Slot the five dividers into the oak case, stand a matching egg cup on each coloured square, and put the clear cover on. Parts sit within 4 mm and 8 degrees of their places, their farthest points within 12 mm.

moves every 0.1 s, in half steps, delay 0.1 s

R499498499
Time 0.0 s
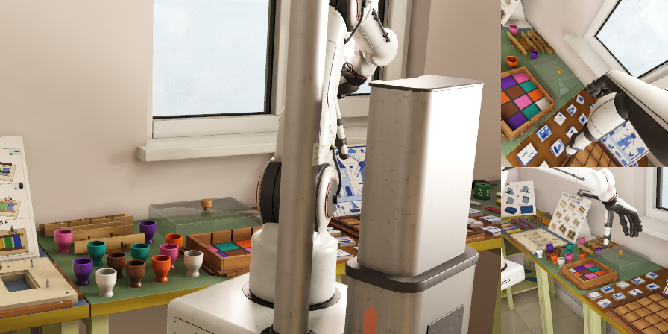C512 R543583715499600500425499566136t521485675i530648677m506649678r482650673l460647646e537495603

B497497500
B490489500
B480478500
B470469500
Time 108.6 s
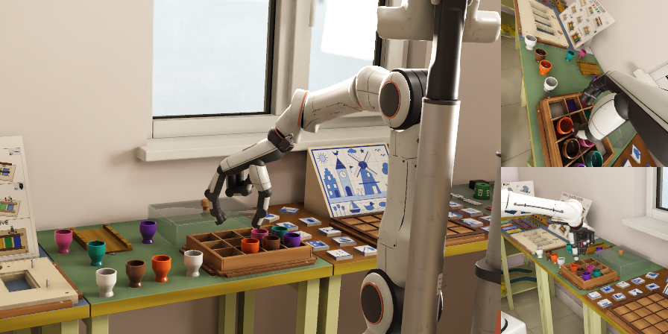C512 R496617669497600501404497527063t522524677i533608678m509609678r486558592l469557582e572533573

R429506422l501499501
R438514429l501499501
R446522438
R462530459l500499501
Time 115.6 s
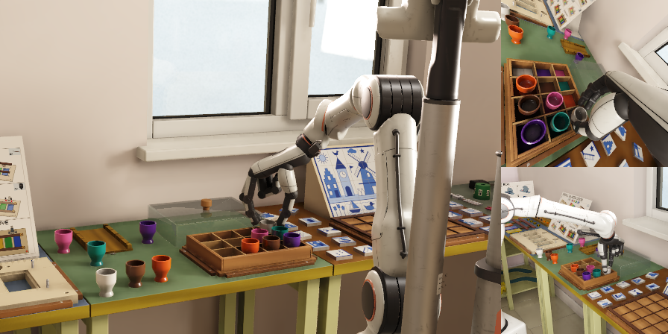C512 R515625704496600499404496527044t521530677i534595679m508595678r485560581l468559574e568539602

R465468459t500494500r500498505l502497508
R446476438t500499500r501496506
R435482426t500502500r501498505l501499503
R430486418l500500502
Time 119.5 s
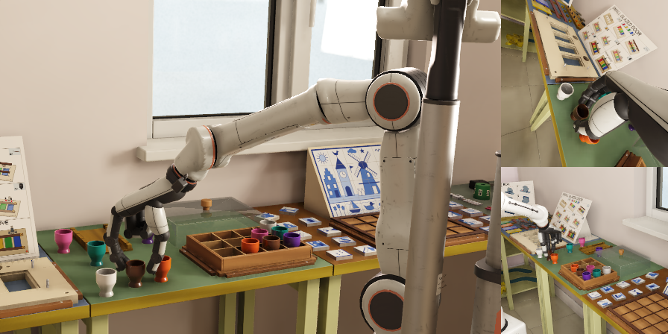C512 R447631628497600500404497527041t521534677i533595679m508596678r486557593l470555585e566534575

Rt500506499i500493499m501494499
Rt500501499i500497499m500494499
Rt500505499i500497499m500498499
R500494500t501511498i499496499m499497499r500501498l500501497
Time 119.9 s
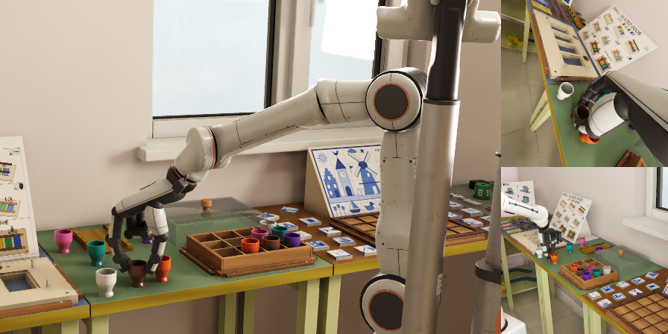C512 R447631628496600500404496527032t521536677i534589678m509590678r486557593l470555585e566534575

R501476501t501516497i499494499m500496498r500500496l501500496
R506454503i499493498m500495498r500500496l501501496
R516434515t501514497i499492498m500494498r500500496l501501496
R530424527r500501496l501501496
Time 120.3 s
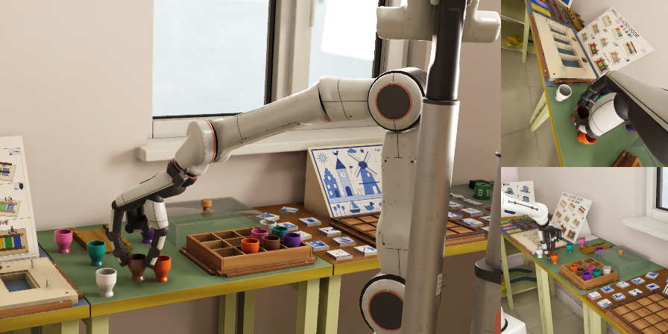C512 R447626628496600501404496527030t521538677i534589679m509591678r486557590l470556581e568534574

R547428546r500501496
R561442561r500501496l500501497
R571462568
R575474573r500501496l500501497
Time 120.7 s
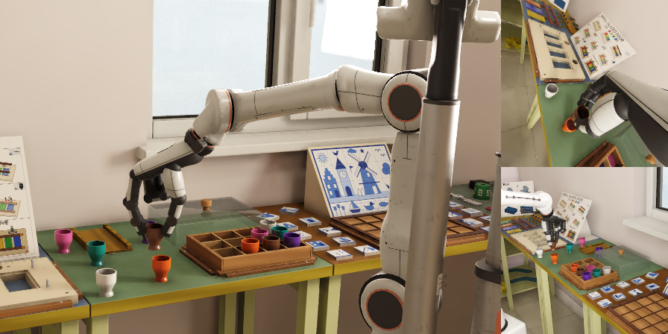C512 R456612637496600501404496527030t521538677i534589678m509590678r486557585l470557577e573533571

R579486577
R577494576r499501497l500501497
R579500577
R579504577r499502499
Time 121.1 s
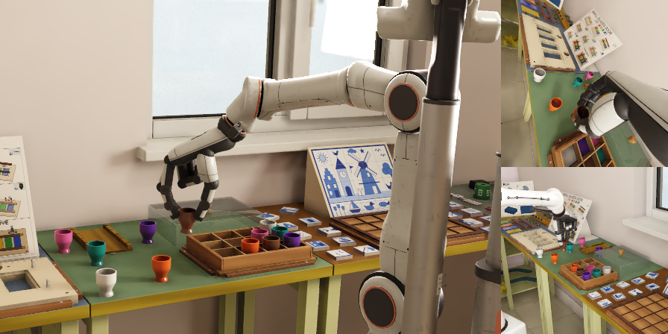C512 R472608653495600501404495526030t521538677i534589678m509590678r486558581l469559573e573533570

R580510576
R577518573
R571530568r500502499
R560540559
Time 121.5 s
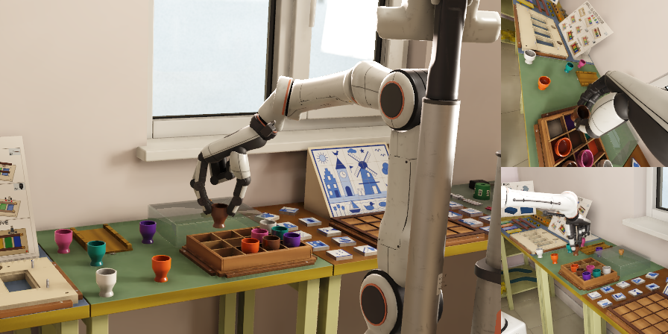C512 R489610669495600501404495526030t521538677i534589678m509590678r485560580l469559572e571533574

R541544539
R523540519
R508524506
hold
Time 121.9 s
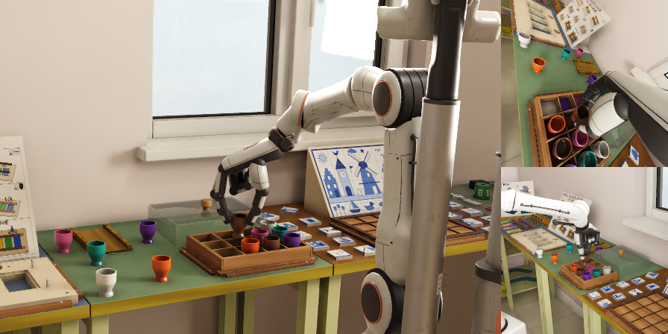C512 R498619678496600500404496526030t521538677i534589678m509590678r486561579l469559572e569534580

hold
hold
hold
hold
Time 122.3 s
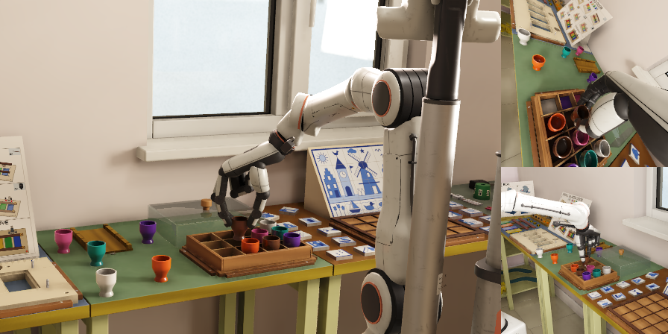C512 R498620678496600501404496527030t521538677i534589678m509590678r486561579l469559572e569534580

R500500497
hold
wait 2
R500510497
R500520497
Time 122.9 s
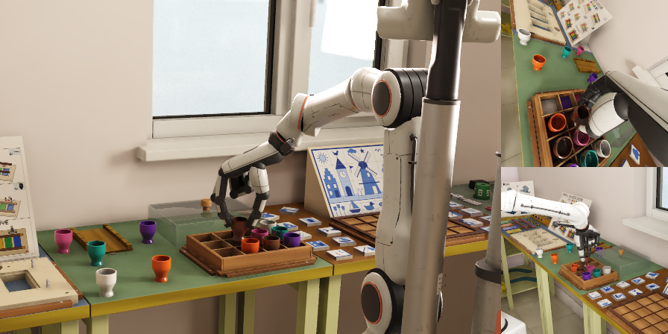C512 R498620678496600501404496527030t521538677i534589678m509590678r486561579l469559572e569534580

R500528497
R500526500
R500522500
R501518499
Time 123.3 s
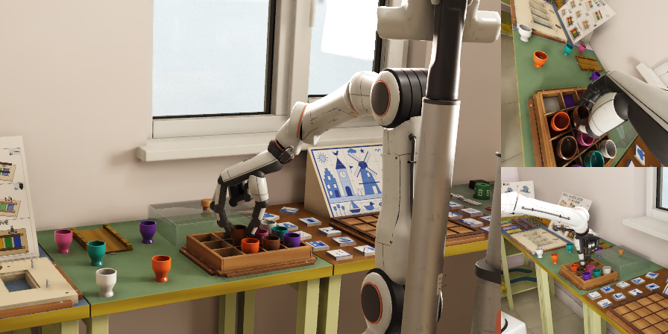C512 R498625678496600501404496527030t521538677i534589678m509590678r486561579l469559572e569534581

R501512499
R501506499
hold
hold
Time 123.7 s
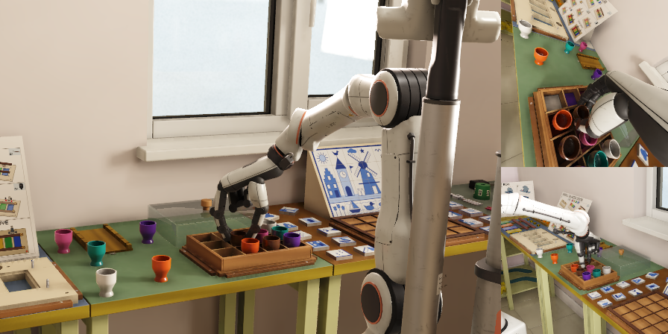C512 R498628678496600501404496527030t521538677i534589678m509590678r486561579l469559572e568534582

hold
R500500500t501507499i499496499m500497499
Rt500499500i500499500m500499500
R501500499i500501500m500501500
Rt500498500i500502500m500502500
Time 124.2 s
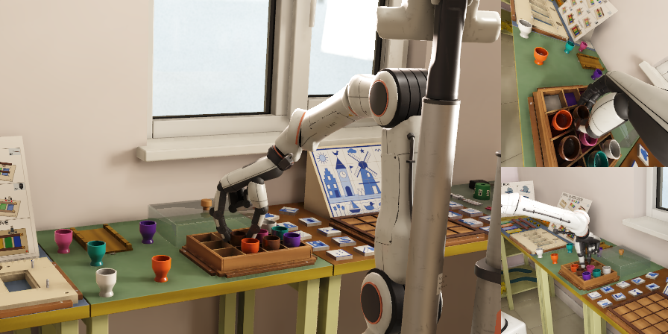C512 R498629678496600501404496527031t521538677i534590679m509591679r486561579l469559572e568534582

R501496499t500497500i500502500m500502500
R501490499t500496500i500502500m500502500
R501476499t501490500i499511499m500509499r500498505l501498505
R499462496t501487500i499515499m500513499l500498505
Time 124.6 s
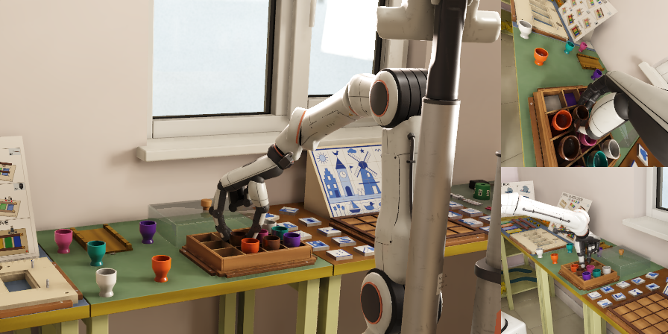C512 R498627678496600501404496527038t521535677i534593679m509594679r486561579l469559572e569534582

R487456485i500514500m500513500r500497509l501498508
R474460472t500496500i500507500m500507500r500499506l501499506
R457470453r500500505l500500504
R443480438t500501500r500500503l500500502
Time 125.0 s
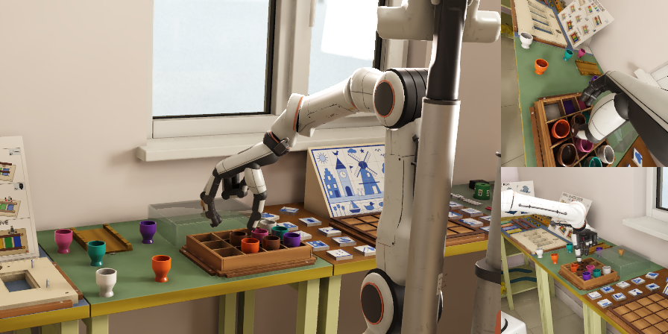C512 R494619674496600501404496527063t521523677i534608678m509608678r486558589l469556581e570534578

R434486428r500500503l500500502
R434492428
R434498428r500499502l501500502
R431500427l501499501
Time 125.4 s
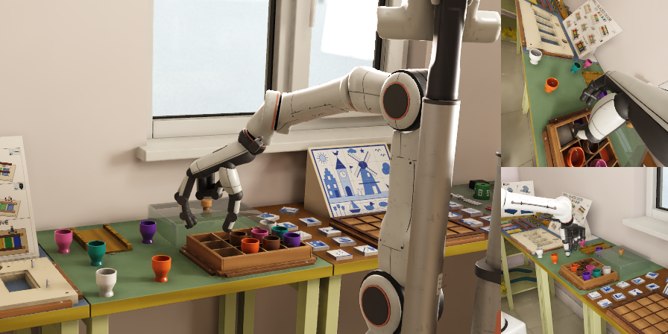C512 R480617658497600501404497527063t521524677i533608678m509608678r486558592l469556583e572533572

R431502427r500499501l501499501
R435508429
R441514435
R451520447
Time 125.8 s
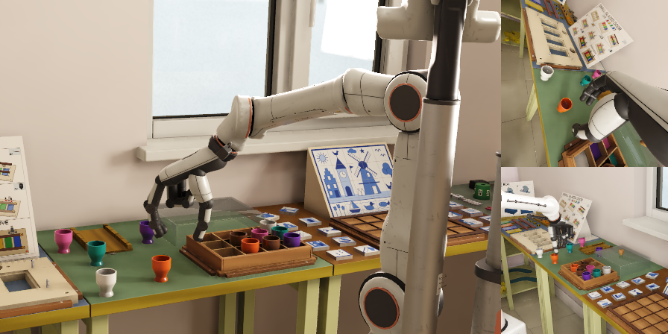C512 R465618643497600501404497527063t521524677i533609678m509609678r486557594l470555585e574533570

R472528466
R487532482
R495522494
R500506500
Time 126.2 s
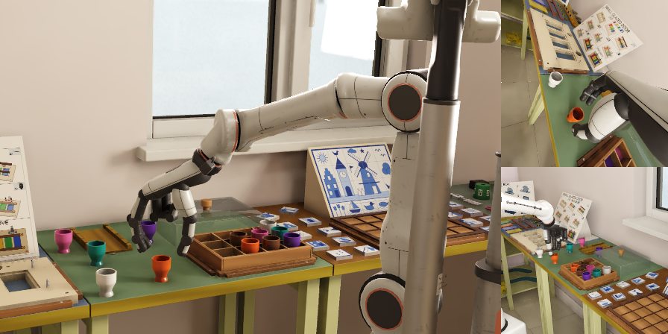C512 R459624636497600501404497527063t521524677i533609678m509609678r486557594l470555585e573533571

hold
hold
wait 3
R503498503
hold
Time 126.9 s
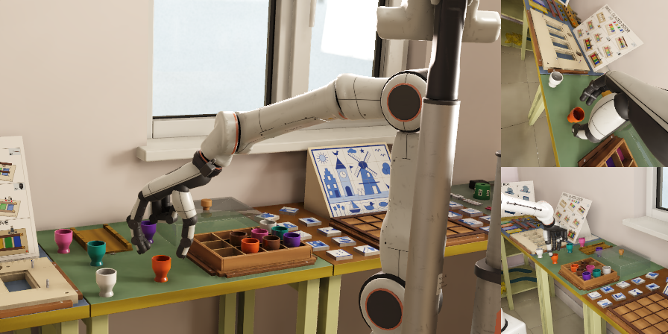C512 R459625636496600501404496527063t521524677i533609678m509609678r486557594l470555585e572533571

hold
hold
R501512499t500505500i500495500m500495500
R501522499
